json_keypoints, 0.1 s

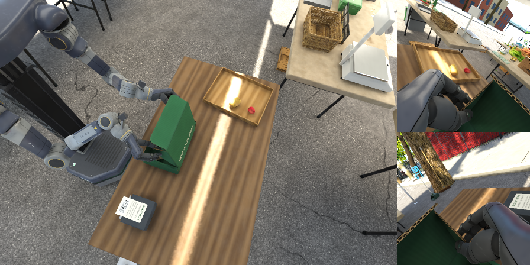R 654 -56 198, 82 38 -42, 42 -91 1, 2, tips 15 40 124, 22 59 127, 3 56 126, -12 51 121, -28 50 109. L 639 184 201, 86 -28 -42, -31 -95 -1, 3, tips 14 -39 125, 22 -58 128, 5 -55 126, -12 -52 121, -27 -49 109. Base. Camera 873 -298 1015, -10 43 -90, 93 37 7
{"right": {"points": [555.2, -101.6, 249.2, 649.3, -46.2, 198.1, 658.6, -66.3, 198.4], "thumb": [15.1, 40.2, 123.9], "index": [21.6, 59.0, 126.7], "middle": [3.4, 55.7, 126.3], "ring": [-12.2, 51.3, 120.7], "little": [-28.0, 49.7, 109.1]}, "left": {"points": [535.3, 217.5, 251.4, 635.2, 172.8, 200.8, 642.5, 194.8, 201.1], "thumb": [14.3, -38.5, 124.5], "index": [22.3, -58.2, 127.7], "middle": [4.5, -55.2, 126.0], "ring": [-12.2, -51.9, 120.8], "little": [-27.4, -49.3, 109.3]}, "base": [0.0, 0.0, 0.000]}

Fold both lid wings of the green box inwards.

{"right": {"points": [541.4, -103.0, 223.3, 635.0, -43.1, 176.9, 644.2, -60.9, 176.9], "thumb": [14.3, 51.0, 120.1], "index": [20.2, 45.4, 122.1], "middle": [4.0, 49.1, 123.3], "ring": [-12.2, 50.4, 120.4], "little": [-28.0, 49.6, 109.1]}, "left": {"points": [523.0, 215.7, 224.4, 623.1, 166.3, 179.0, 630.4, 185.4, 179.0], "thumb": [14.5, -50.4, 120.9], "index": [20.1, -41.7, 122.0], "middle": [4.1, -50.0, 123.2], "ring": [-12.1, -52.0, 121.0], "little": [-27.3, -49.2, 109.2]}}
